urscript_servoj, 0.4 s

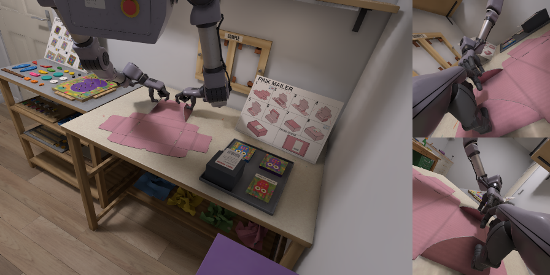R joints 2 16 60 -98 70 71, 408 -176 49, 11 36 -93, 28 88 37, 22, tips 16 21 108, 23 73 110, 5 43 74, -11 40 66, -27 38 60. L joints 22 -8 37 -126 73 64, 433 -59 48, -4 -36 -93, 10 93 -37, 23, tips 16 -20 108, 23 -74 110, 5 -43 74, -11 -40 66, -27 -38 59. Torso joints 691. Base. Camera -785 -241 676, 82 -6 -56, 1 -99 12
servoj([0.0396, 0.2749, 1.0501, -1.7104, 1.2159, 1.2397]) # right
rq_move(196) # right
set_thumb([0.016, 0.021, 0.108]) # right
set_index([0.023, 0.073, 0.110]) # right
set_middle([0.005, 0.043, 0.074]) # right
set_ring([-0.011, 0.040, 0.066]) # right
set_little([-0.027, 0.038, 0.060]) # right
servoj([0.3793, -0.1386, 0.6436, -2.1955, 1.2821, 1.1120]) # left
rq_move(193) # left
set_thumb([0.016, -0.020, 0.108]) # left
set_index([0.023, -0.074, 0.110]) # left
set_middle([0.005, -0.043, 0.074]) # left
set_ring([-0.011, -0.040, 0.066]) # left
set_little([-0.027, -0.038, 0.059]) # left
set_torso([0.691])
set_base([0.000, 0.000, 0.0000])

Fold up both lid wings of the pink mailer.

servoj([0.0537, 0.2489, 1.0053, -1.7201, 1.2010, 1.2062]) # right
rq_move(214) # right
set_thumb([0.016, 0.026, 0.107]) # right
set_index([0.023, 0.069, 0.108]) # right
set_middle([0.005, 0.044, 0.070]) # right
set_ring([-0.011, 0.040, 0.062]) # right
set_little([-0.027, 0.038, 0.057]) # right
servoj([0.3999, -0.1505, 0.5677, -2.1837, 1.2407, 1.0691]) # left
rq_move(199) # left
set_thumb([0.016, -0.021, 0.108]) # left
set_index([0.023, -0.072, 0.109]) # left
set_base([0.000, 0.000, -0.0001])
